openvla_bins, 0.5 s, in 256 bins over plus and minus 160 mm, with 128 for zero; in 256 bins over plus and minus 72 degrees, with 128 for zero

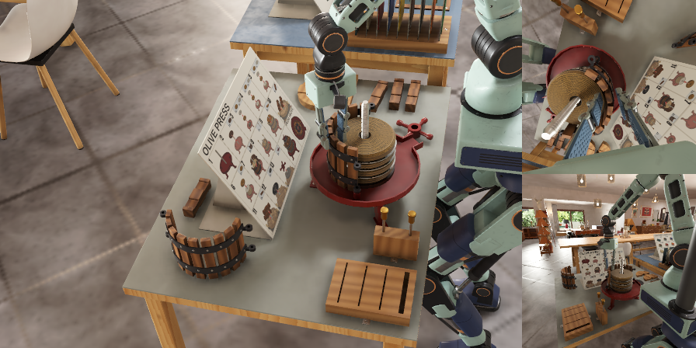R 167 -87 1587, 11 70 71, -90 37 -22, 32. Base. Camera 1274, -9 -72 -69

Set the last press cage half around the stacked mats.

97 113 86 128 143 142 74 128 128 128
